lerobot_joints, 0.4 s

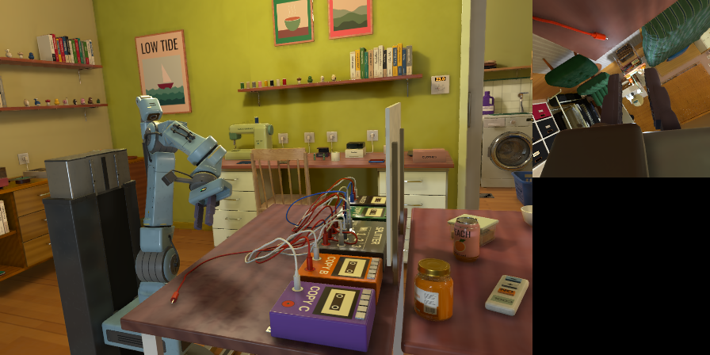R joints -98 14 -131 112 -39 53 -107, 385 -238 135, 21 -67 -71, 92 -11 37, 24. Torso joints 174. Base. Camera 853 -972 392, -37 91 -19, 93 36 -7
{"j1.pos": -97.8, "j2.pos": 13.9, "j3.pos": -130.7, "j4.pos": 111.7, "j5.pos": -39.1, "j6.pos": 53.0, "j7.pos": -106.9, "grip.pos": 33, "t1.pos": 173.7, "forward.pos": 0.0, "left.pos": 0.0, "turn_left.pos": 0.0}

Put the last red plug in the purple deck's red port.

{"j1.pos": -91.8, "j2.pos": 15.2, "j3.pos": -134.0, "j4.pos": 118.9, "j5.pos": -31.9, "j6.pos": 37.5, "j7.pos": -126.7, "grip.pos": 33, "t1.pos": 173.6, "forward.pos": 0.0, "left.pos": 0.0, "turn_left.pos": 0.0}
